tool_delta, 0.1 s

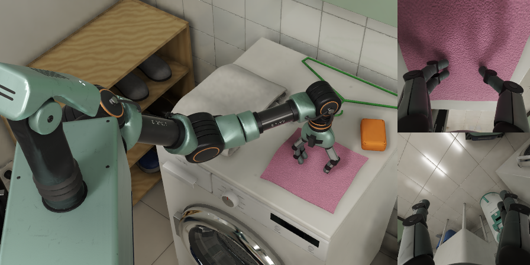R 263 1165 315, 0 100 0, -11 0 99, 126, tips 0 -75 146, 12 74 147, -12 74 147. L 236 1195 967, 0 100 -3, 80 -1 -60, 55, tips 0 37 146, 12 -35 147, -12 -35 147. Camera 1219, -5 74 68, 100 7 0

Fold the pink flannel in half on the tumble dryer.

R500500500500500500500 L501500503500500500501t500500500i500499499m500499499
